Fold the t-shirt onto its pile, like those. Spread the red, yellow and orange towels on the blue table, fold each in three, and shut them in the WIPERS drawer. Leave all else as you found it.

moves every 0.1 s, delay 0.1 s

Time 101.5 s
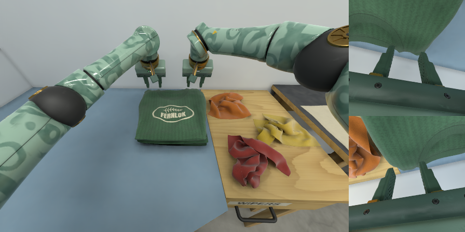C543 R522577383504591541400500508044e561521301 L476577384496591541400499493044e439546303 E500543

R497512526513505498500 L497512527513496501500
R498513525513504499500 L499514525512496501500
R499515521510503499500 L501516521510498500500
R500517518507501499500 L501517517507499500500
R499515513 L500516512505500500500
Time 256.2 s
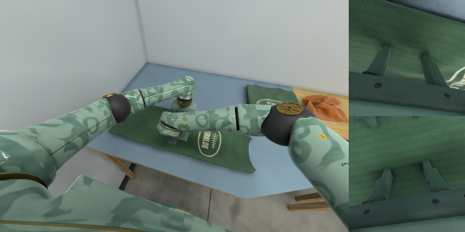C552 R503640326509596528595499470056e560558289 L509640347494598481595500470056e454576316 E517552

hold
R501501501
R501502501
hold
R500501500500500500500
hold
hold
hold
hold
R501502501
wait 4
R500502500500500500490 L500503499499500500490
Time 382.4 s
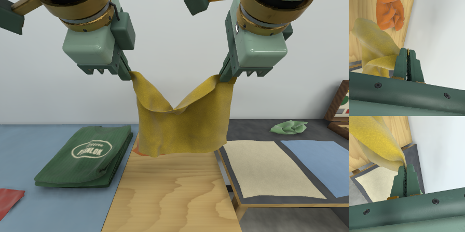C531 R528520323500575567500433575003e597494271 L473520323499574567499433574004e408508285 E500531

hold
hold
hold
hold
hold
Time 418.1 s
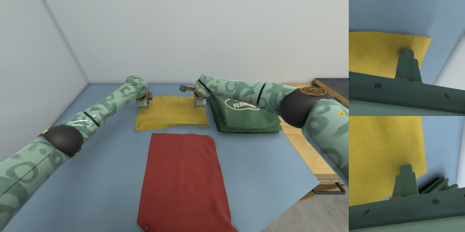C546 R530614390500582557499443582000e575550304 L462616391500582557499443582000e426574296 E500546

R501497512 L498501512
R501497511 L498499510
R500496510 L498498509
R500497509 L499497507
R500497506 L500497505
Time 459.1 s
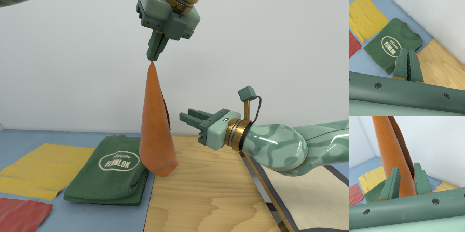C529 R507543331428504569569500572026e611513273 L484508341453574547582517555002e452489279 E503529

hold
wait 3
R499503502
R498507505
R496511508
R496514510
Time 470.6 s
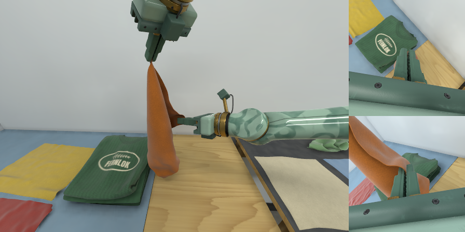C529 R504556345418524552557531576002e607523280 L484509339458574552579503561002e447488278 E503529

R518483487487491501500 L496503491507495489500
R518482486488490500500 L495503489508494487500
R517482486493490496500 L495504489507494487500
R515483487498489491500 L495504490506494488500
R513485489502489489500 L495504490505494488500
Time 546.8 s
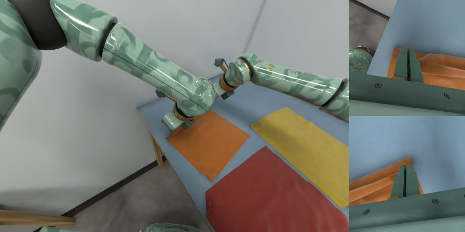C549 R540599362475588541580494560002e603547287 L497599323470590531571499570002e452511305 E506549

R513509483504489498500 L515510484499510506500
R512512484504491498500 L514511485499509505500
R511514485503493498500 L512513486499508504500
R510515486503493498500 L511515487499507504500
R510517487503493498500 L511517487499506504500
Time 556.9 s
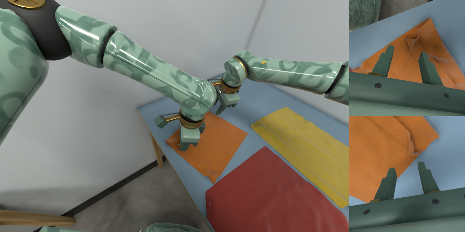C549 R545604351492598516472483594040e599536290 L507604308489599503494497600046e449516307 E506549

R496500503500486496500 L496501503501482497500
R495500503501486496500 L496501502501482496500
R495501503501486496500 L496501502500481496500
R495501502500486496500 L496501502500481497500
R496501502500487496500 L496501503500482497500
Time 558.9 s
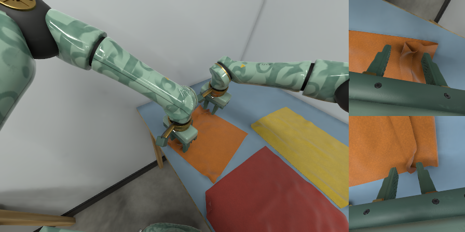C549 R540610353499599515427490567034e589537295 L504612309500600500433500574056e445516308 E506549

R500508499 L500508500
R500506500 L500506500
R500503500
L500500499500500501500
hold
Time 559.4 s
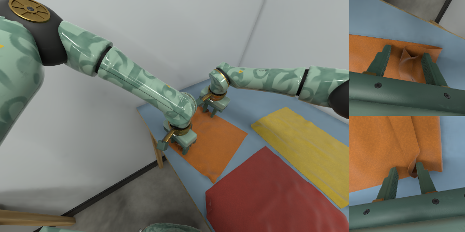C549 R540614353499599515427489567034e589539295 L504616309500600500432500574056e446519309 E506549

L500500499500500500500
hold
R500499499500500500466 L499500500500500500460
L500499500500500500460
L500499499500500500460
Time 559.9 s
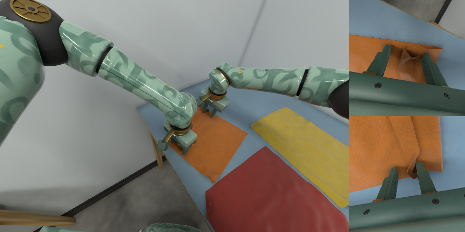C549 R540614353499599515427489567032e589539295 L504616309500600500432500574045e446519309 E506549

L500499499500500500492
L500500499500500500495
L500500500
hold
hold
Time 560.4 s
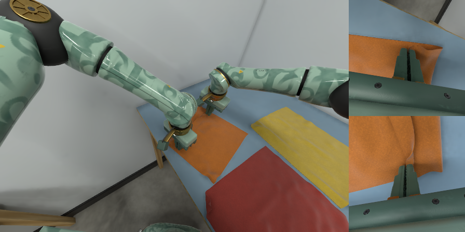C549 R540614353499599515427489567002e589539295 L504616310500600500432500574003e446519309 E506549

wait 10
R500498499502500501500 L500499499502500502500
R501497499504500503500 L500497498504499504500
R502495497505500506500 L501496497507499506500
R503495496507500508500 L502495496508499507500
R503496495508500509500 L503495496510498509500
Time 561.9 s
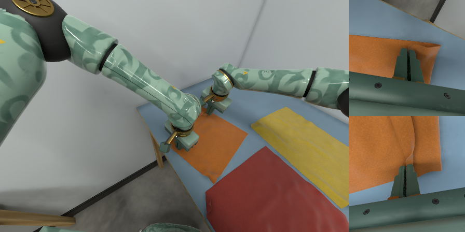C549 R540613353495598519427483566002e593539293 L504615309494600506432492573003e451516307 E506549

R504497495509500509500 L503496495511498510500
R505499495509500510500 L503498494511498511500e536492486
R504499495509500510500 L503499494511498511500e533500488
R504501494508500509500 L504500494511498511500e530506490
R505502494508500509500 L504500494511499511500e530508489
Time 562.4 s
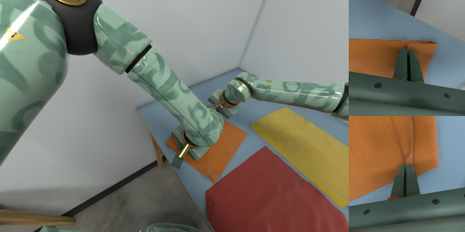C549 R543612350479591535432460562002e607543285 L505613307476594524434466566003e468511301 E506549

R505503493508500509500 L504501493510499510500e527510490
R505503493507499508500 L504502493509499509500e525511490
R503502495505499506500 L503501495507499507500e518510492
R502502497504500504500 L502501497505499505500e513507494
R501501498 L500500498
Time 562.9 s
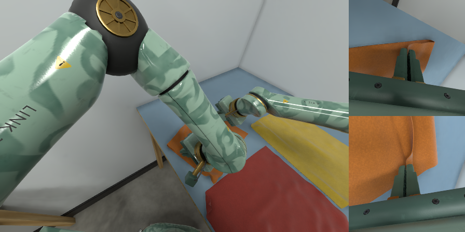C549 R545613347466582546439444556002e617549276 L507614304459583539440444557003e482517296 E506549

R501501499501500501500 L500500499501500501500
hold
hold
hold
R501499500 L499499499e497503503
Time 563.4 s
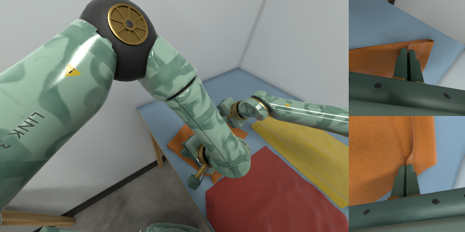C549 R546613347464580548440441554002e618550274 L508614304457581541441441556003e484517295 E506549

R502499500 L499499498e496506505
R502499500 Le496504504
R503499500 L500500498e497506504
R503497500 L500498498e496504504
R503499499 L499499498e498505503
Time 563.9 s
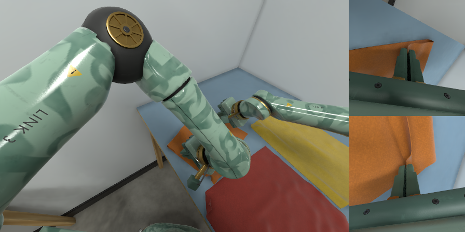C549 R547613347464580548440441554002e618550274 L508614303458581541441441556003e482519297 E506549

R503498500 L499499498e497504503
R503498499 Le497504503
L500499498
hold
hold
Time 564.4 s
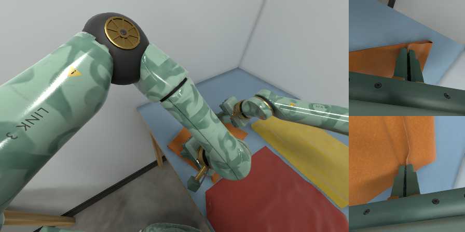C549 R548613347464580548440441555002e619550273 L507614302458581541441441556003e481521298 E506549

R500499500
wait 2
R501499500500500501500 Le498503502
R502499499501500502500 L500499499501499501500e499505502
R503499498502499503500 L500499499502499502500e503507500
R503499498503499503500 L501499498503499503500e504506499
R504499498503499504500 L501498498503499503500
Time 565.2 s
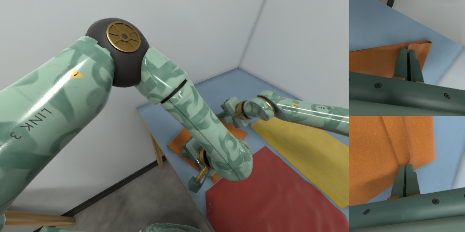C549 R549613347462579548442439553002e620550271 L508613302456580541442440555003e481523299 E506549

R505500497503499505500 L501498497503499503500e505505498
R505499497502500505500 L501499497503499502500
R505499498502500504500 L500499498502499502500e504507499
R504499499502499503500 L500498498502500502500e502506500
R502500499502499502500 L500499498501500502500e501504500
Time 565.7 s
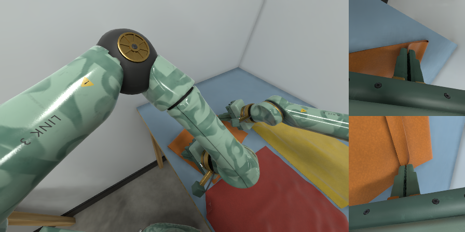C549 R552612346455573551446432550002e624552267 L508613301452575545444434551003e483526298 E506549

R501500500501500501500 Le502503499
hold
hold
hold
R501499500
hold
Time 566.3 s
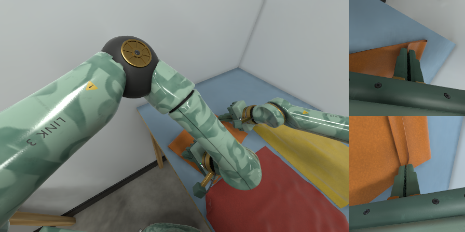C549 R552613346453572552447430549002e624552266 L508613301451574546445433550003e484528298 E506549

hold
hold
R500500501499499500500 L499500499501500499500e498503502
R500499500497497501500 L499500499502502497500e494504505
R500499500495496502500 L499499500502504496500
R500499500494495503500 L499499500503505495500e490505507
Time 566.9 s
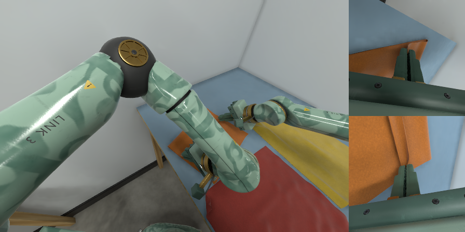C549 R552612345451573548446431549002e624552266 L508613301454575548444434550003e482528298 E506549

R500499501493493504500 L500499500504505494500e487509509
R499499501492492504500 L499500500504506493500e485511510
R499499500492492504500 L499500500504506493500e487509508
R499499499493493503500 L500499500504506494500e489508506
R499498500495495502500 L500499500503504495500
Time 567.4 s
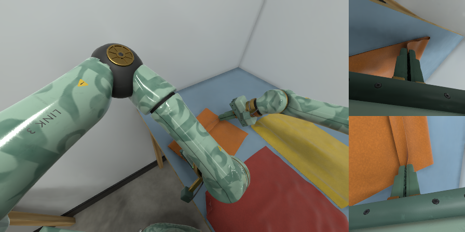C549 R552612346441574531444435551002e622552269 L508613301469576557442437552003e476532303 E506549

R499499499496497502500 L500500499502503497500e493507504
R499500499498498501500
L500499500
R500499500
L500499500500500499500
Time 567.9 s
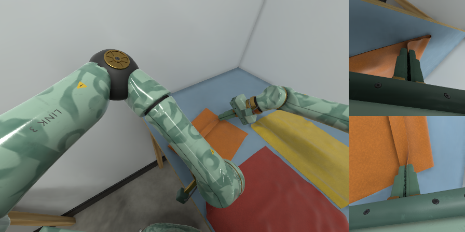C549 R552612346438574524443436552002e620553271 L508613302474576560442438553003e473535305 E506549

hold
L499500499500500500500
hold
hold
hold
R500499498500500500520 L502500501500500500520
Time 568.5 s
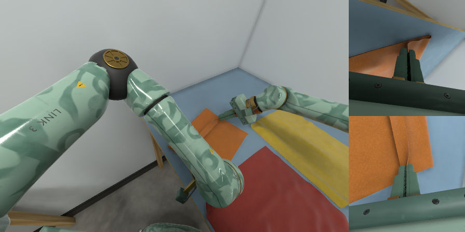C549 R552612346438575525443436552002e620553271 L508613301475576560442438553003e472535305 E506549

R500500497500501499500 L503500501499500499500
R501500496499502496500 L504500500495499498500
R502501495498503492500 L505501499492498497500
R503502495497503489500 L505502497490497497500
R503502495497503488500 L505502496489496497500
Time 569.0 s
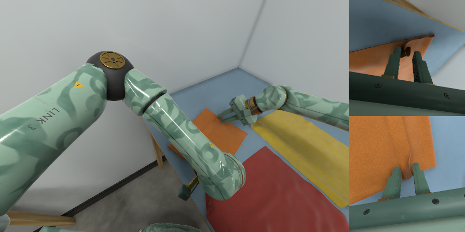C549 R552613344443579525441440554022e621550271 L510613302476580554439444556023e470537306 E506549

R504502494497504488500 L506502496489496496500
R504502493497503488500 L507502496489497495500e485514505
R505502492496502488500 L507501495490498495500
R506501492495502488500 L507502495490499494500
R507501492495502488500 L508502494491499494500
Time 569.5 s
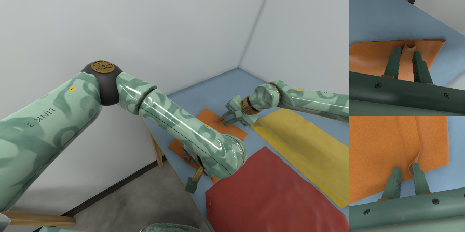C549 R555614341463590522433458561022e619544275 L514614300479591536432460562023e463542308 E506549

R507501491495502488500 L509501493491499494500
R507501491495501489500 L509501493491499495500
R507500491495501490500 L509500493492500495500
R508499492496501493500 L509499493492500497500
R508498491496500495500 L509498493493499499500
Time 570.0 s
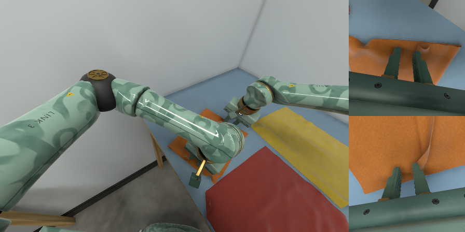C549 R558615337483598515428478566022e615538279 L519615296489597519428478566023e459548309 E506549

R508496492496500496500 L509497493494498499500
R506496494497501497500 L507496494495498499500
R505495495498503498500 L505495494497497499500
R505494496498504499500 L505494495499496499500
R504493496499504499500 L505493495499496498500
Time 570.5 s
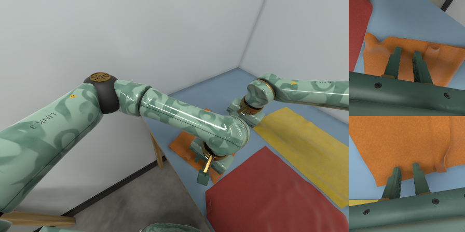C549 R562614333490599509428487569022e615535278 L523614293490599509425487565023e461549308 E506549

R503492497499504499500 L504492495499496498500
R503490497498504499500 L503490496499496498500
R503489497498504499500 L503489496499496499500e501496500
R503488497499504499500 L503488497499496499500
R503487498499504499500 L503488497499496498500
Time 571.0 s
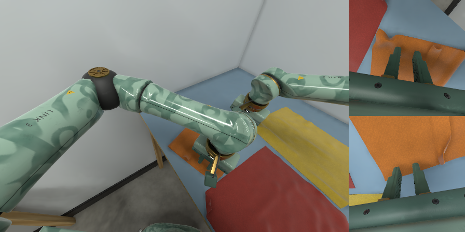C549 R564609332493599507434490574022e616533277 L525609291492599507420490559023e461546309 E506549

R502487499498504499500 L502487497500496498500
R501488499499504499500 L501488498500497499500
R500490499499503499500 L500490499499498499500
R500493499 L500493499499498499500
L500496500
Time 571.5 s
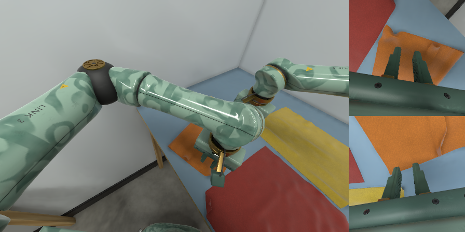C549 R565603331495600505439493579022e616529277 L526603290495600505416493554023e461542309 E506549

R500498500
hold
hold
R496500504500499500510 L496500502500501500540
R493500508499498499500 L492500504499503500500
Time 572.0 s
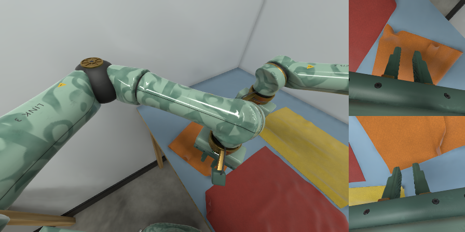C549 R565602331495600505439493579023e616529277 L526602290495600505416493554023e461541309 E506549

R490500513499496498500 L488501507499505499500
R488501516499494498500 L485502510499506498500
R486502517498493498500 L484504510498506498500
R486503517498493498500 L484505510498507499500
R488505515499494498500 L485507510498507499500e480515501
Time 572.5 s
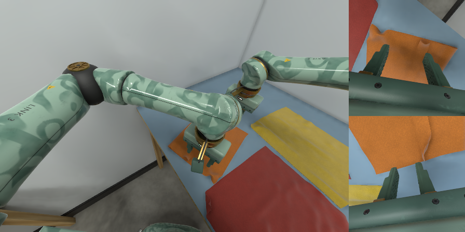C549 R559603339498600501431497573032e607529284 L519604294498600502422497562063e452544311 E506549

R489506513499494498500 L487509509498506499500
R491510511 L490515507499504499500
R493514509 L491520506
R496516505 L495520504
R499516502 L499516501
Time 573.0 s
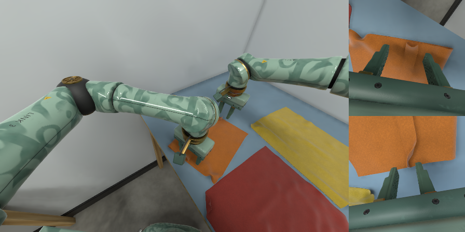C549 R554609345500600499427500568032e597532291 L513611299500600500427500568063e443553310 E506549

R500514500 L500512499
R500511499 L500509499
R500505499
L500501499
L500500499
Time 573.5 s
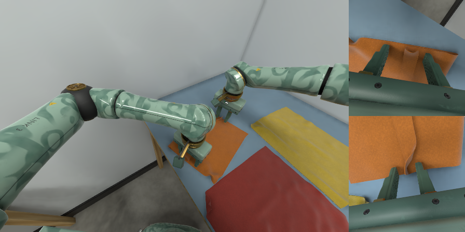C549 R554615346500600500427500568032e596536291 L513616299500600500427500568063e442557310 E506549

hold
R499500500500500500468 L500499500500500500460
L500499500500500500460
L500499499500500500460
L500500499500500500482
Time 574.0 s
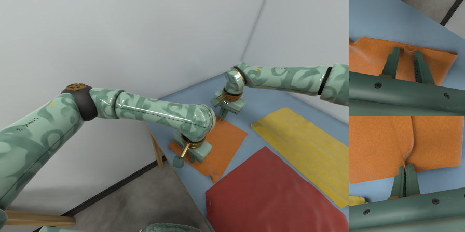C549 R554615346500600500427500568002e596536292 L513616299500600500427500568018e442557310 E506549

hold
L499500500500500500497
hold
L499501499500500500505
hold
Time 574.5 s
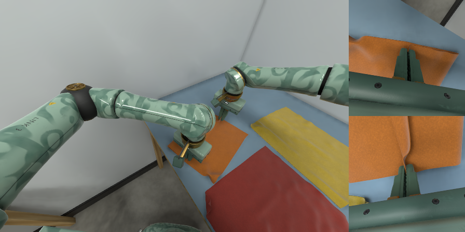C549 R554615346499600500427500568002e596536292 L513616299500600500427500568002e442557310 E506549

hold
hold
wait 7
L500498500
L500496500
L501495500500499500500
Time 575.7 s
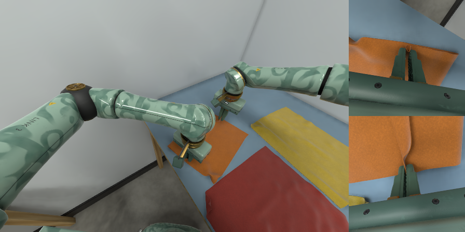C549 R554615346500600500427500568002e596536292 L513616299500600500427500568008e442557310 E506549

L501495500
L500495500
L500495500
hold
hold
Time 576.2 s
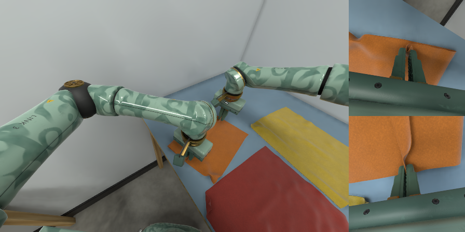C549 R554615346500600500427500568002e596536292 L513614299500600500426500567008e442555310 E506549

hold
L500500499500500500495
hold
hold
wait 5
R500494500501500500500 L499495500501500501500
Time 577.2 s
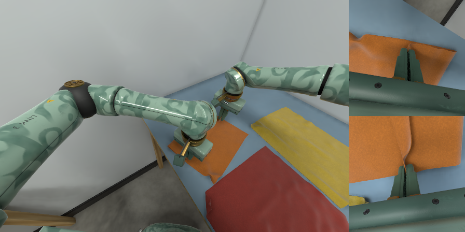C549 R554615346500600500427500568002e596536292 L513614299500600500426500567002e443555310 E506549

R499489500503500500500 L498490500502500501500e501493502
R498483501504500501500e505487497 L497484501503500502500e502488502
R497479503504499502500 L496480502503500503500
R496474504505499502500 L495476503503500504500
R496474504506500502500 L494475504503500505500
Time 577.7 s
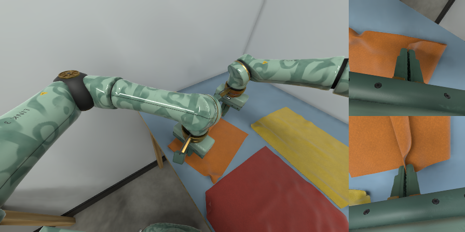C549 R553607347498600506426494567002e598531290 L512606300496600504426494567002e443549311 E506549

R494473506505500502500 L492475505503500504500
R493474507503500502500 L491475507503500503500
R491474508503500502500 L489475508502500503500
R491474509503500502500 L489474509502500503500
R491475508502500502500 L489474508502500503500e494480498
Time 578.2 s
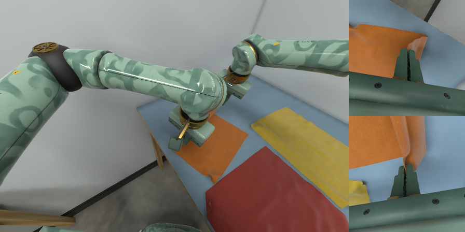C549 R549592350494599513427486567002e599525288 L507593304490599509427486567002e443535311 E506549

R492475507502500503500 L490474507502500503500
R493474506502500502500 L492474506502500502500
R495473504502500502500 L495474504502500502500
R496474503502500502500 L496475503501500502500
R498477502 L497477502501500502500
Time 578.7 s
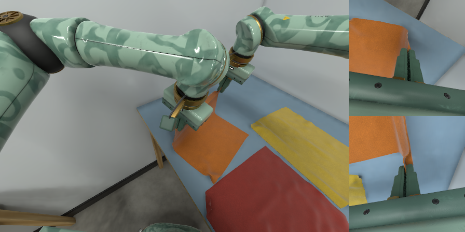C549 R545579354490598516427481566002e597519288 L503579307486598513427481566002e439524310 E506549

R498481502501500501500 L498481501
R499487501 L499486500501500501500
R500493500501500500500
L500498499
hold
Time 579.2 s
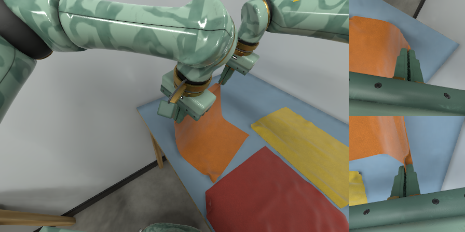C549 R545572354489598518427480566002e596516288 L502572308485598515428479566002e439516308 E506549

hold
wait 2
R497502502 L497502502e499507502
R494506505501501501500 L494506505500500501500e495510503
R490510509 L490510509
R488512511 L487513511501500501500
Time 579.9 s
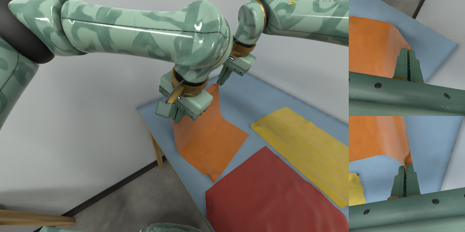C549 R543574356488598518428479566002e595517288 L501573310484598515428479566002e438518309 E506549

R485515513502500501500 L485516513501500501500
R484517515 L484517514
R484518515 L484518515501500501500
R484517515502500501500 L483518515501500502500
R483517515503500502500 L482518515501500502500
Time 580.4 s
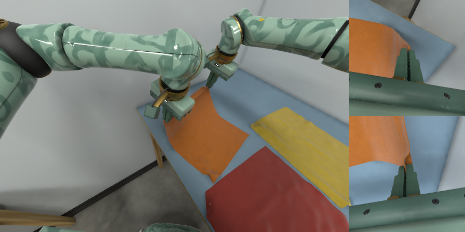C549 R535583363487597519428477566002e586523294 L492583317483597516428477566002e431526310 E506549

R483518516503500503500 L482519516502500502500
R481521518504500503500 L481521517
R479522519505500504500 L479523518502500502500e482525498
R479522519505500504500 L478523518502500502500
R480521518505500504500 L479521518502500502500
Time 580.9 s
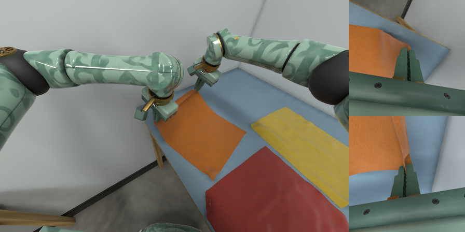C549 R525594373481595524430469565002e575532298 L482594327480596518429473565002e423537309 E506549

R483518516505500504500 L483518516502500502500
R486514513505500504500 L486515512502500502500
R493507507503500503500 L493508506
R500500500502500502500 L500499500
R509491492500500500500 L509490491
